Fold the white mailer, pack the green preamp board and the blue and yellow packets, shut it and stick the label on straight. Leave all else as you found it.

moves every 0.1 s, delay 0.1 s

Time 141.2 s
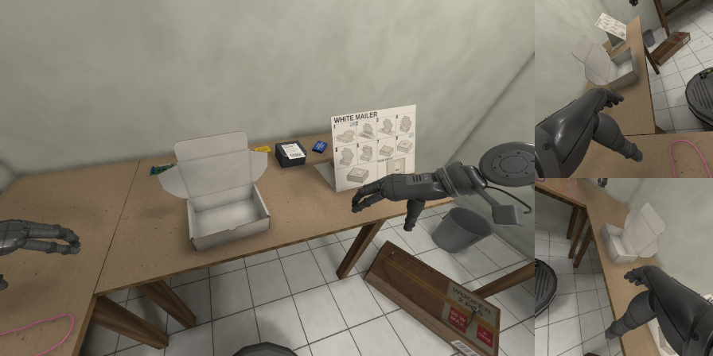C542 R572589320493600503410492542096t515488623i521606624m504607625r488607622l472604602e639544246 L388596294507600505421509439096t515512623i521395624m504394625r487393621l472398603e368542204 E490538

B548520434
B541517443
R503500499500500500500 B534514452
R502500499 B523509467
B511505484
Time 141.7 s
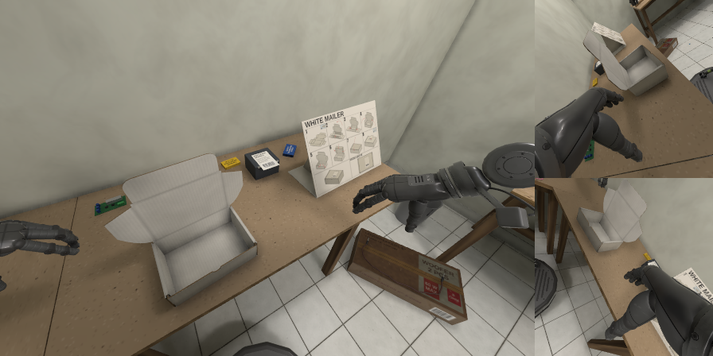C542 R572589319493600503410492542096t515488623i521606624m504607625r488607622l472604602e640543243 L389597293507600505421509439096t515512623i521395624m504394625r487393621l472398603e369540202 E490538

hold
hold
hold
hold
hold
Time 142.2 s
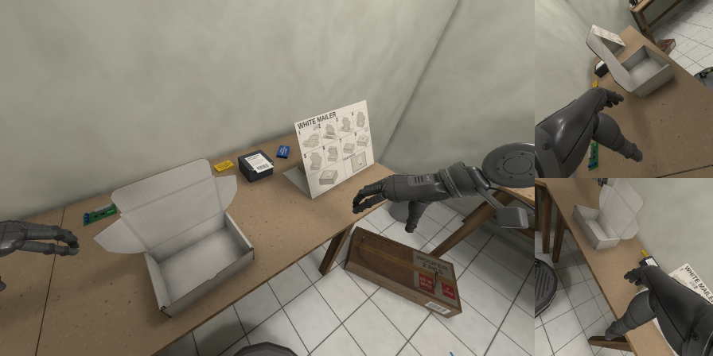C542 R572589319493600503410492542096t515488623i521606624m504607625r488607622l472604602e639543245 L388596293507600506421509439096t515512623i521395624m504394625r487393621l472398603e368541203 E490538

hold
hold
hold
hold
E512502
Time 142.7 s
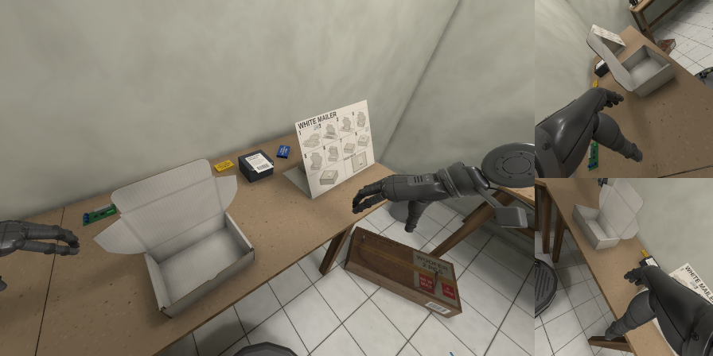C542 R572589319493600503410492542096t515488623i521606624m504607625r488607622l472604602e639543245 L388596293507600506421509439096t515512623i521395624m504394625r487393621l472398603e369540202 E490538

E538506
E572513
E603519
E622522
E624522
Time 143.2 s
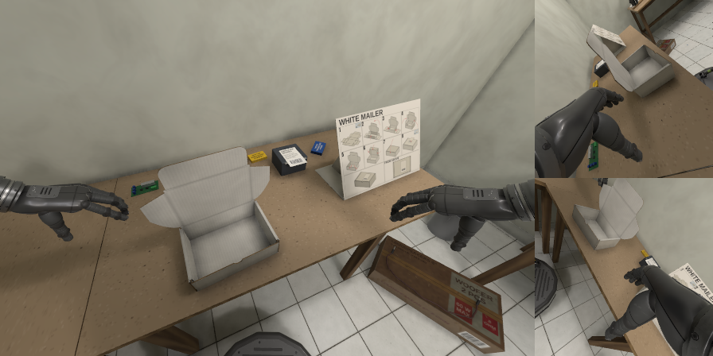C545 R592588300494600505423492563096t515488623i521606624m504607625r488607622l472604602e639542212 L407596319508600504409509460096t515512623i521395624m504394625r487393621l472398603e366540236 E504540

E608519
E576514
hold
hold
hold
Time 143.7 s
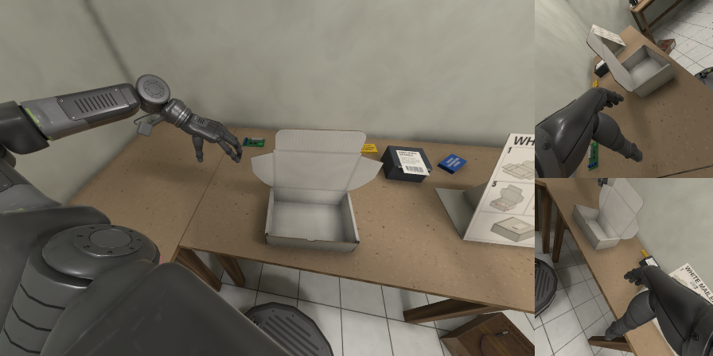C549 R615587247497600507465492593096t515488623i521606624m504607625r488607622l472604602e612541147 L465594356509600499401509511096t515512623i521395624m504394625r487393621l472398603e388538305 E534546

hold
hold
hold
hold
L509506524499486501500t500495501i500505501m500506500r500506500l500505503
L518513548499471502500t500489501i500511501m500511500r500511500l500510505
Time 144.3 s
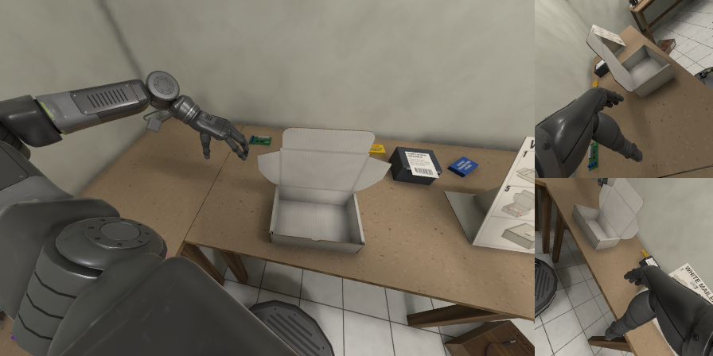C549 R616587245497600507466492594096t515488623i521606624m504607625r488607622l472604602e611541145 L468594358509600499401509512096t515512623i521395624m504394625r487393622l472398604e390538307 E535546

L524517562499463502500t500487501i500512501m500512500r500512500l500511505
L524517562499463501500t500487500i500511500m500512500r500512500l500511503
L524516562499463501500t500488500i500511500m500512500r500512500l500512501
L524516562499462502500t500487500i500510500m500512500r500512500l500507500
L524515562500462502500t500494500i500511500m500512500r500511500l500503500
